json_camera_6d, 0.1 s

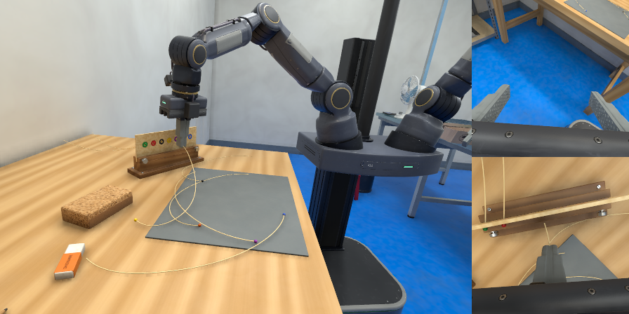R -144 -41 707, -15 91 38, 72 -17 68, 0. L 638 -18 654, -74 65 -20, -54 -39 75, 110. Camera 1077, 7 -95 -31
{"right": {"position": [-0.144, -0.041, 0.707], "rotation": [-0.681, -0.372, 0.631, 0.718, -0.165, 0.677], "gripper": 0.000}, "left": {"position": [0.638, -0.018, 0.654], "rotation": [-0.404, -0.659, -0.635, -0.542, -0.387, 0.746], "gripper": 0.110}}

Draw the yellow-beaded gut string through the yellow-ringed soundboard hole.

{"right": {"position": [-0.145, -0.040, 0.707], "rotation": [-0.681, -0.371, 0.631, 0.717, -0.166, 0.677], "gripper": 0.000}, "left": {"position": [0.638, -0.017, 0.655], "rotation": [-0.403, -0.660, -0.635, -0.542, -0.386, 0.746], "gripper": 0.110}}
